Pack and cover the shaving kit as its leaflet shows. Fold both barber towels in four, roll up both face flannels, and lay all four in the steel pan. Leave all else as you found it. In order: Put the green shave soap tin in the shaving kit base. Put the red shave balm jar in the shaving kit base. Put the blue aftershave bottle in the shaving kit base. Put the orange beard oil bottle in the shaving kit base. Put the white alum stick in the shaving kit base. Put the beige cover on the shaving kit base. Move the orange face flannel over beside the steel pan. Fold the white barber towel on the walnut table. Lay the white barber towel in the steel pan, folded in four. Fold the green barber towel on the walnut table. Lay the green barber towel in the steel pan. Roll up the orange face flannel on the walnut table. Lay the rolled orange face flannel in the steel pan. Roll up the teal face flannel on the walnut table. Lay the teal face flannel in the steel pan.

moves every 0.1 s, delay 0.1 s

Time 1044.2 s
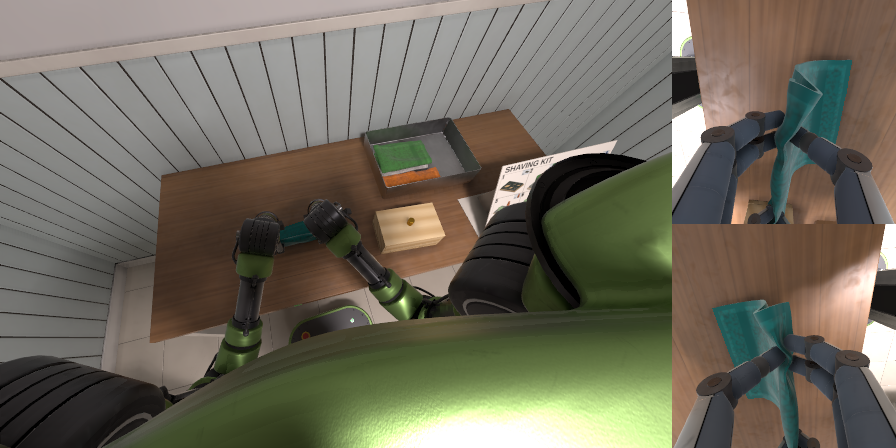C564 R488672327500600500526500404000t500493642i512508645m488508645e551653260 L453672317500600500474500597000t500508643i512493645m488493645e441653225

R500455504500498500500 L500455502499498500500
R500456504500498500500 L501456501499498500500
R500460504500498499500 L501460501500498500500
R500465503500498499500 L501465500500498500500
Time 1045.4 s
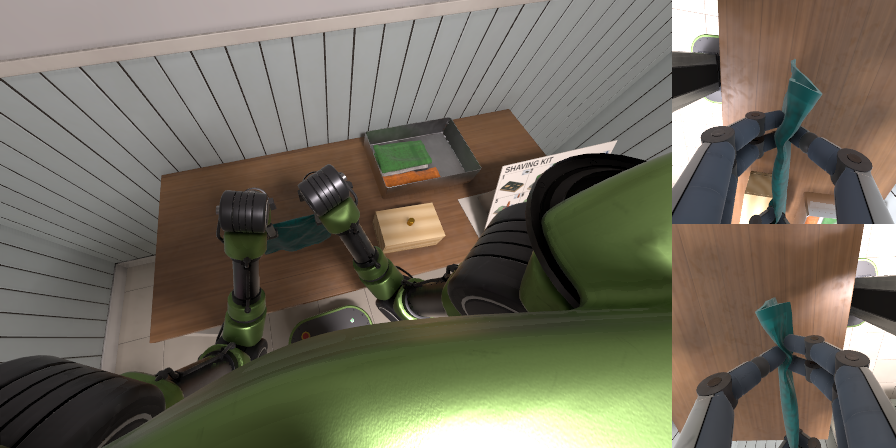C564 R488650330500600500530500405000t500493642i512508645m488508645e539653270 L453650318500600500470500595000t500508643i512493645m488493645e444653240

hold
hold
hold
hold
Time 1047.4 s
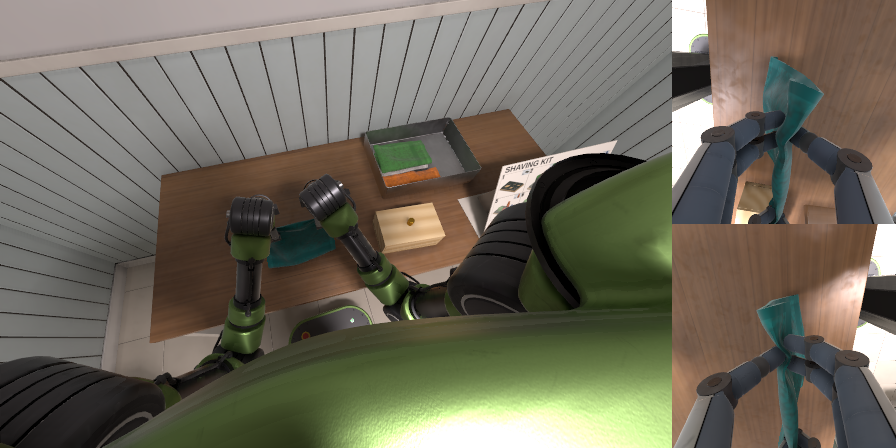C564 R487662333500600499530499405000t500493642i512508645m488508645e543653266 L452662322500600498470502595000t500508643i512493645m488493645e443653235

R491524527503500501500 L491524527503500501500
R492525527 L491525526503500501500
R492526527503500501500 L491525526
R492526527503500501500 L491526527503500500500
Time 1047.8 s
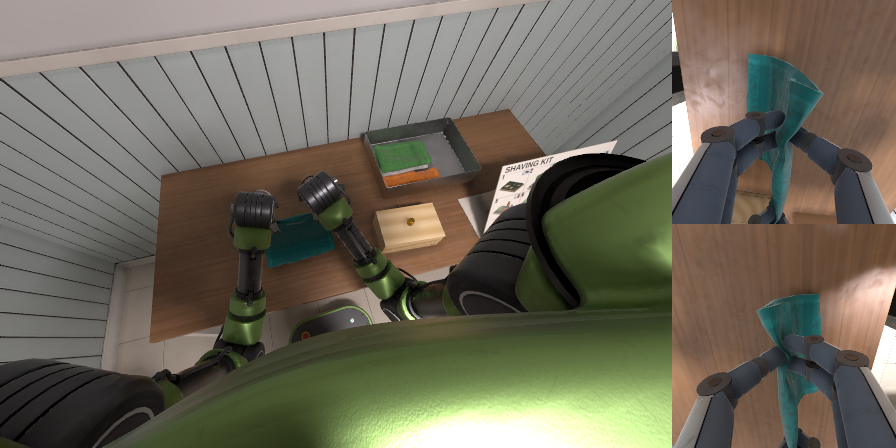C564 R484669342500600501530501405000t500493642i512508645m488508645e542653269 L449669331499600501470499595000t500508643i512493645m488493645e443653238

R491526526503500501500 L491526527503500500500
R491526526 L491526526503500501500
R492525526502500501500 L492526526503500501500
R492525527502500501500 L492525527
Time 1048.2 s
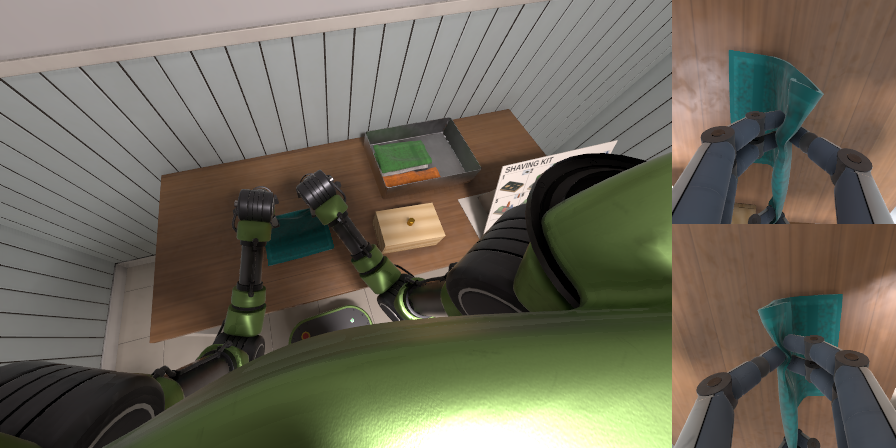C564 R481678351499600503530503405000t500493642i512508645m488508645e540653271 L446678339499600503470497595000t500508643i512493645m488493645e443653241

R492525527 L491525527
R491524528 L491524527
R491524528 L491524528
R491524528m500488495 L491524528
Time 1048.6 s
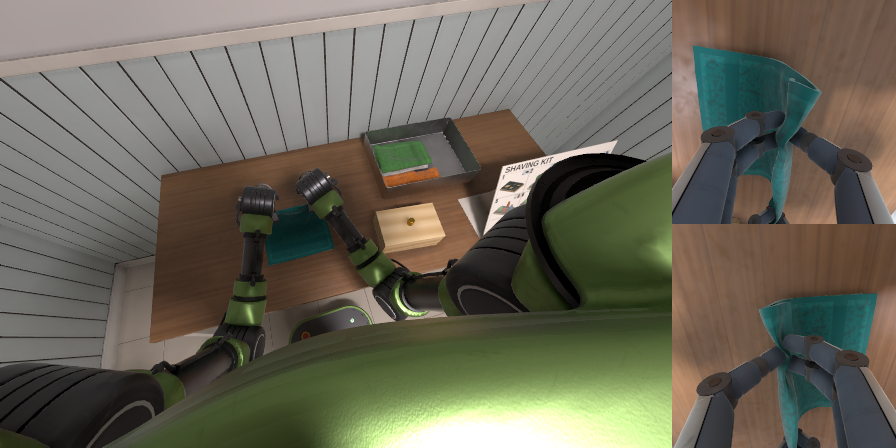C564 R478687361498600504530504405000t500493642i512508645m488508645e536652277 L443687349498600504470496595000t500508643i512493645m488493645e443652247

R491524527 L491524528
R492525527499500500500 L491525526499500500500
R492525525498500499500 L492525525498500499500
R493523523497500499500 L493524522498500499500
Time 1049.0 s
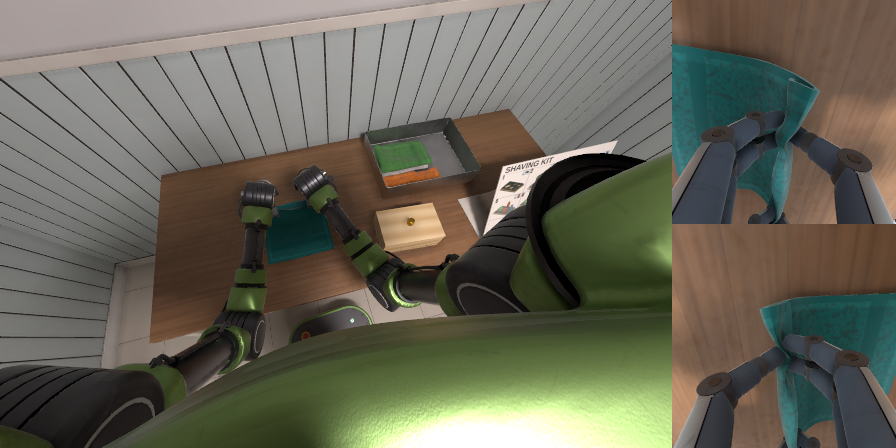C564 R475694368499600504530504405000t500493642i512508645m488508645e533650281 L441694357499600504470496595000t500508643i512493645m488493645e443650252

R494521519 L494521519497500499500
R496516513498500500500 L496516513
R498510508499500500500 L497509508
L499505503
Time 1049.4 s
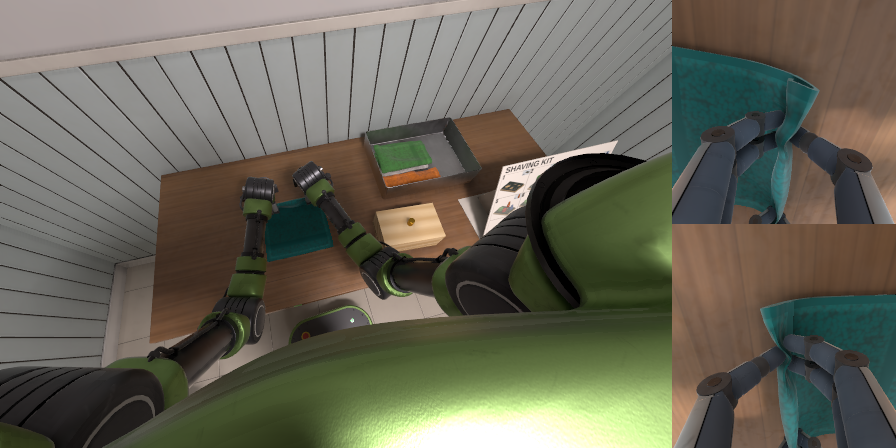C565 R473701375500600500530500405000t500493642i512508645m488508645e529648288 L439701364500600500470500595000t500508643i512493645m488493645e443648260

hold
hold
hold
R500500499501500500500 L500499499501500500500
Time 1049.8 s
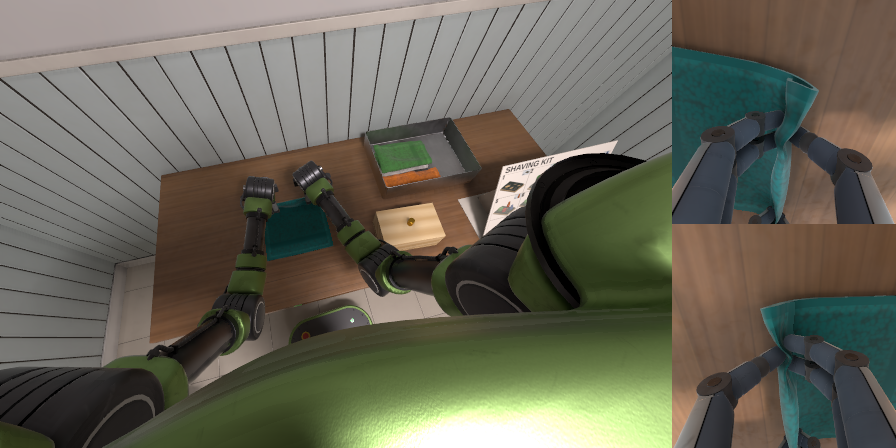C564 R473702376500600500530500405000t500493642i512508645m488508645e529648288 L439702365500600500470500595000t500508643i512493645m488493645e443648261

R500500497502500500500 L500500497502500500500
R501500494506500502500 L501500494505500501500
R502501491509500503500 L502501491509500503500
R504502488513501504500 L504502488513500504500
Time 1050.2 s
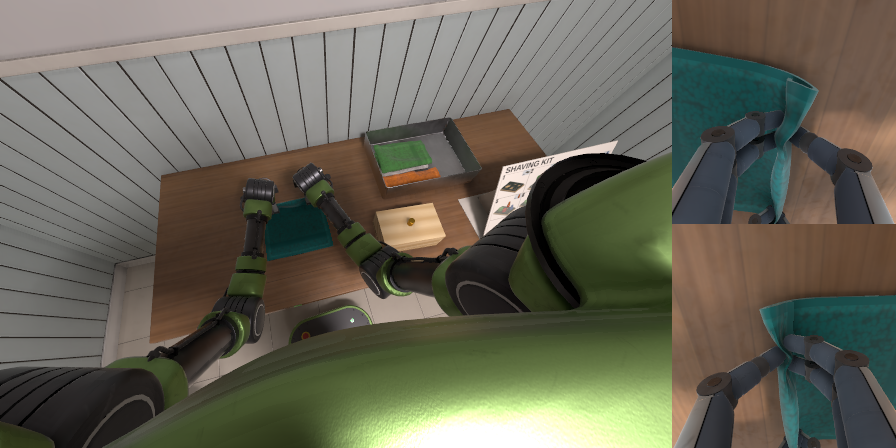C565 R473702375499600503530504405000t500493642i512508645m488508645e530648287 L439702364499600503470497595000t500508643i512493645m488493645e443648259

R505503486516501505500 L504503487517501506500
R505503485518501506500 L505504486518501506500m500512494
R504504484519501506500m500488495 L504504485519501506500
R504504485520501506500 L504504486520500506500
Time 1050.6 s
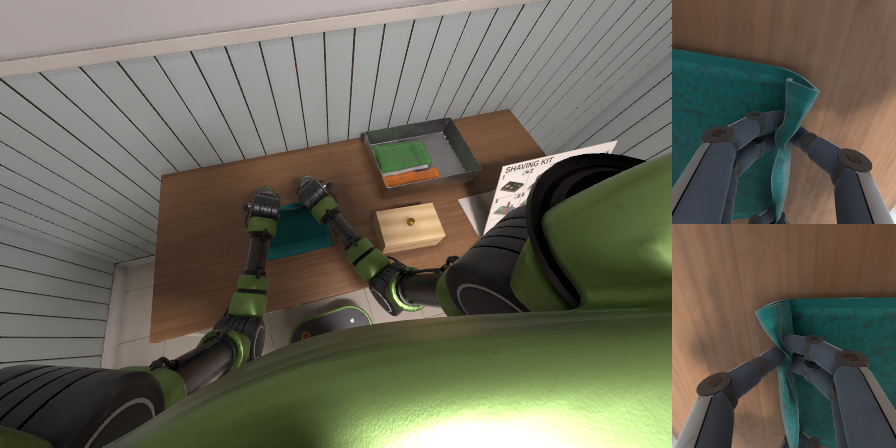C564 R474704372493597523528524407000t500493643i512508645m488508645e537652275 L439704361493597523471476593000t500508643i512493645m488493645e443652245

R504505485520500506500 L504505486520501506500
R504505486520500506500 L503505486520501506500
R504506485520500506500 L503505486520501506500m500512495
R504506485520500506500m500488495 L504505486520501506500
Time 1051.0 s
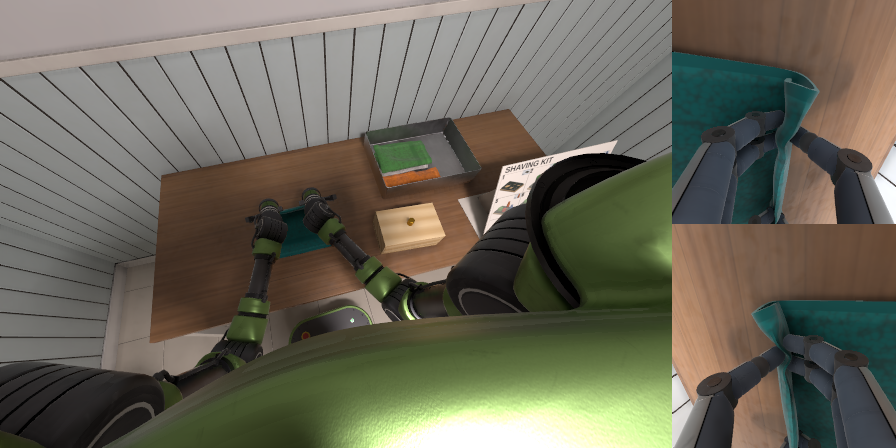C564 R475705368488591540525542413000t500492643i512508644m488508645e543653268 L440705358487591540474458587000t500508643i512493645m488493645e443653236

R503506485519500506500 L504505487519501506500
R503505487517500505500 L504505488517502505500
R502504488515500504500 L504504490515502504500
R501502492512500503500 L503503492512501503500
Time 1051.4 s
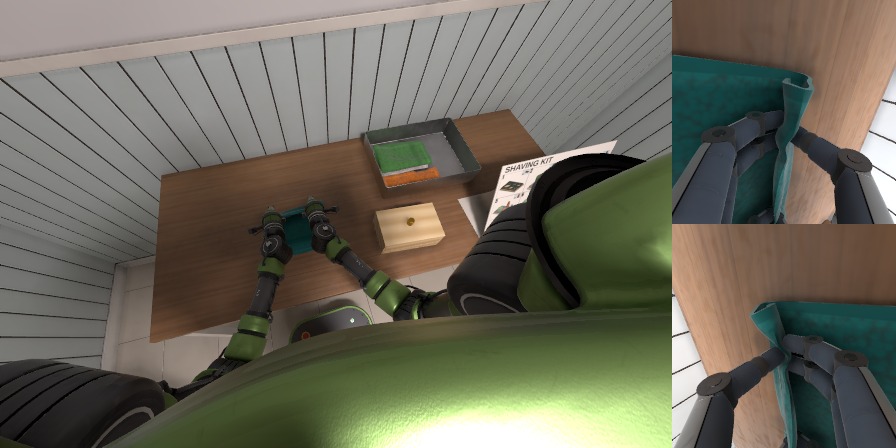C564 R476707364483579559522561424000t500492643i512507644m488507645e550653260 L441707354482579559478439576000t500508643i512493645m488493645e441653225

R500501494508500503500 L503502495508501502500
hold
R500500498502500501500
L500499499
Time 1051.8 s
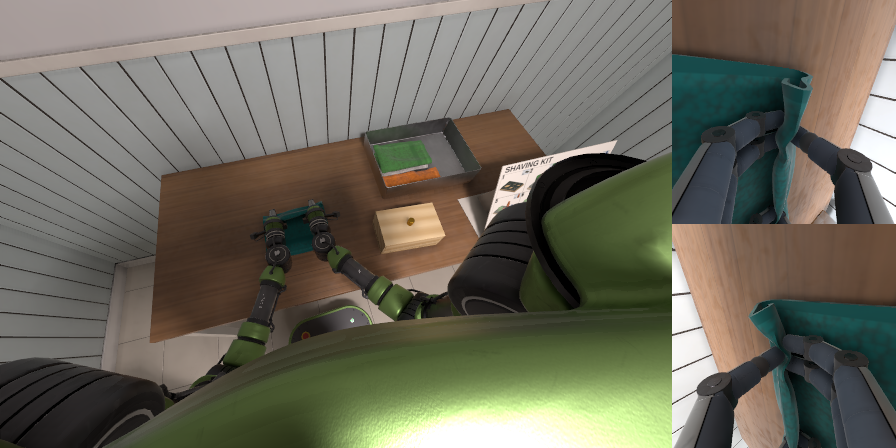C564 R476707363481574564520567428000t500492643i512507644m488507645e551653259 L442707353482575564480433572000t500508643i512493644m488493645e441653223

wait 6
L500499499
hold
hold
R501499498501500500500 L500500498501500500500
R501500498502500501500 L500500498502500501500
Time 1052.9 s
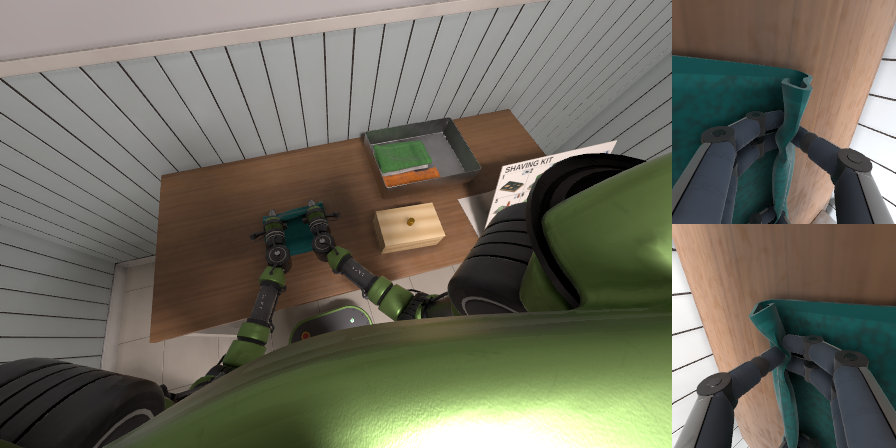C564 R476707363481574564520567429000t500492643i512507644m488507645e551653259 L441707353482574564480433572000t500508643i512493644m488493645e441653223

R501500497503500501500 L501500497503500501500
R501500497 L501500497
R501499497499500499500 L501500497499500500500
R501499498494500498500 L500499497494500498500t500485493m500511495
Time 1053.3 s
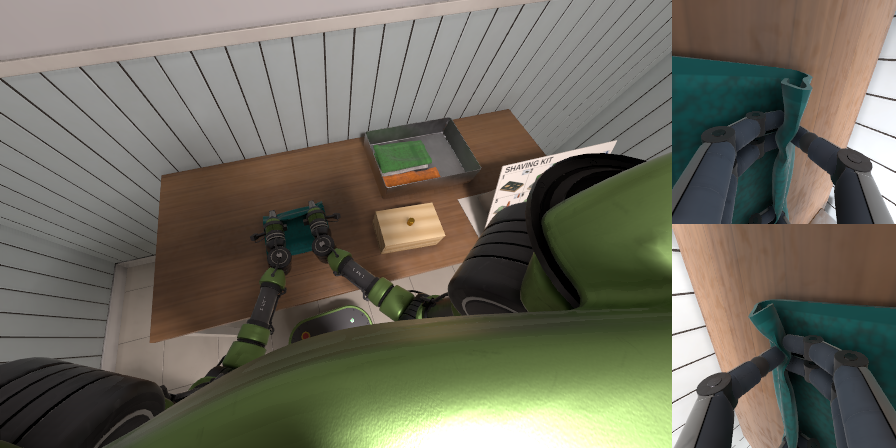C564 R476707363481573566520568430000t500492643i512507644m488507645e552653259 L441707353481573566480432570000t500508643i512494644m488493645e441653222

R501498498490500497500t500514493i500490496m500489495 L500498498490500497500t500486494i500510496
R501498499488500497500t500512494i500492496m500491496 L500498499488500496500t500487494m500510496
R501498499488500497500t500509496i500494498m500493497 L501498499488500496500t500491496i500506498m500507498
R500498499487500496500t500508497i500495498m500494498 L501498499488500496500t500499500i500499500m500499500
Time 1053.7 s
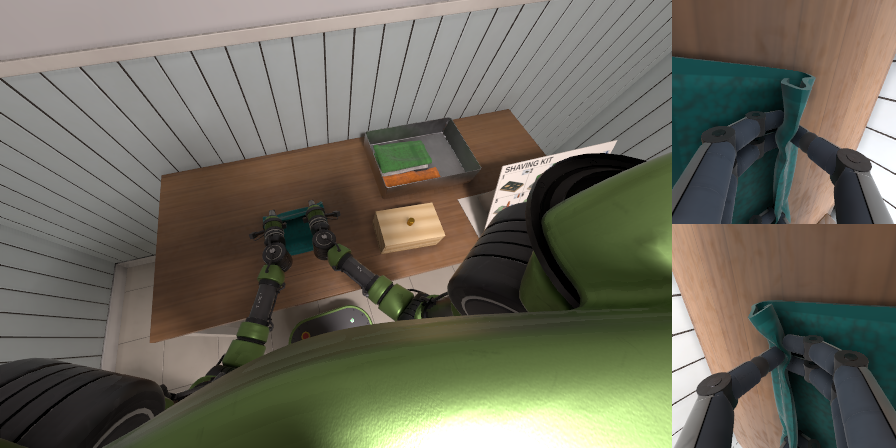C564 R477707362484580557522559423000t500492643i512508644m488507645e551653259 L441707352484581557477441577000t500509643i512493645m488493645e441653223

R500498498487500496500t500505498i500497499m500497499 L501497498487500497500t500504502i500495502m500495502
R500498498487500496500t500498501i500502501m500502501 L501498498487500497500t500506502i500493501m500494501
R500498498487499496500t500494502i500505502m500505501 L501498498487500496500t500506502i500494501m500494501
R500498498487499496500t500492502i500506501m500506501 L501499499487501496500t500505501
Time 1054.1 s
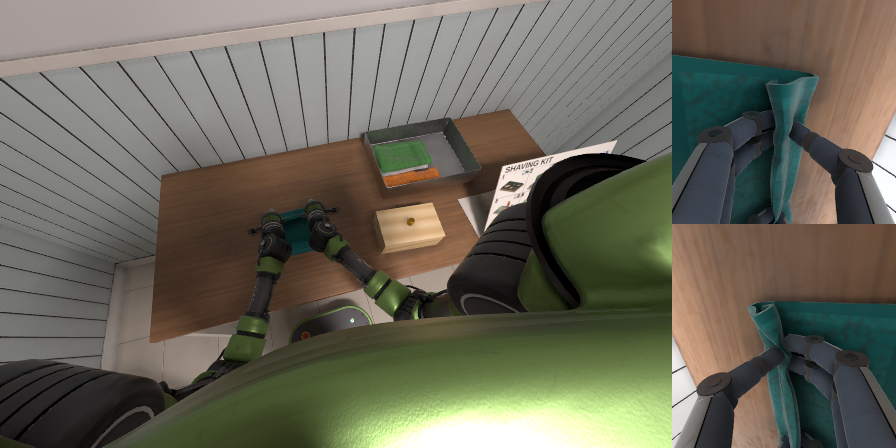C564 R477707362487587547523549416001t500491644i512509645m488509646e550653261 L442707351486587547476451584008t500513645i512488646m488488646e441653226

R500498498487499496500t500493502i500506501m500506501 L501498499487501496500t500502500m500498500
R500498498487500497500 L502498499487501496500t500501500m500499500
R500498498487500497500i500502500m500502500 L502498498487500496500
R500499498488500497500 L502498498488500496500
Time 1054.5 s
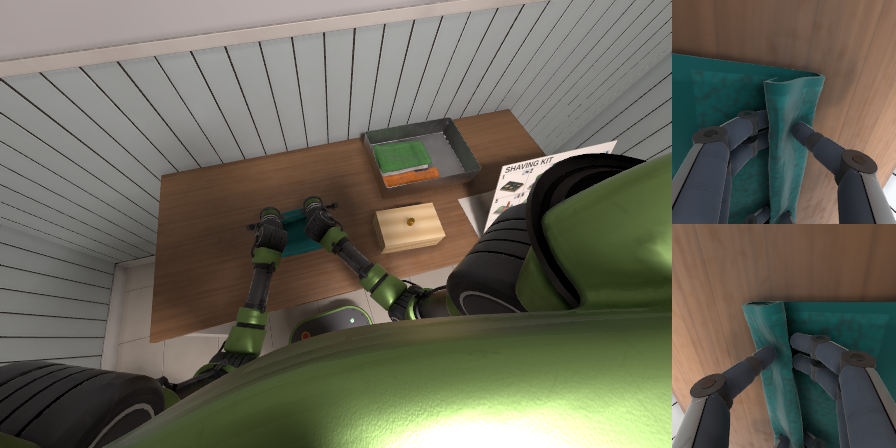C564 R477707361490594532526534409015t500483646i512515647m488515647e546653264 L442707351491594533474466590014t500516646i512485647m488485647e442653231

R500499499491500497500 L501499498491500497500
hold
hold
L500499499499500500500
